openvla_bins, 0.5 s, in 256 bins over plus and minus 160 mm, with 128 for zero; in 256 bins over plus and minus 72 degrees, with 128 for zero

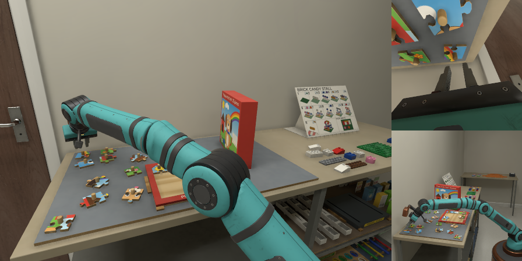R -482 60 876, -36 59 73, -82 17 -54, 28. Camera 400, 1 -95 -31

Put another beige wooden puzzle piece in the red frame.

127 149 135 128 128 128 66
